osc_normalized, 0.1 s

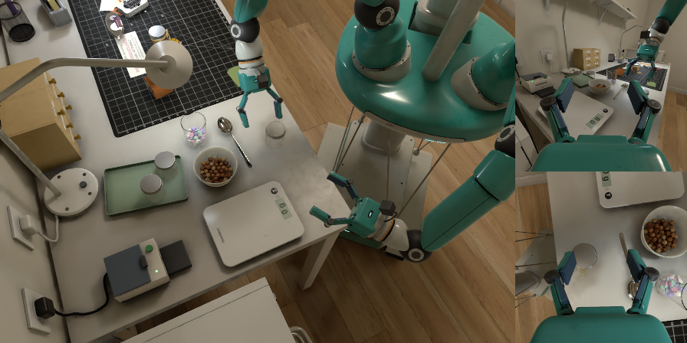R 357 -387 862, 47 38 -80, 63 -77 0, 80. L 538 -182 920, -14 -97 18, -99 14 1, 84. Camera 961 -189 1720, -46 -16 -87, -35 94 1

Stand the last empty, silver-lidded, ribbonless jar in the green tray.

[-0.045, 0.037, 0.001, 0.003, -0.001, 0.026, -0.67, 0.000, 0.000, 0.000, 0.000, 0.000, 0.000, -0.76]
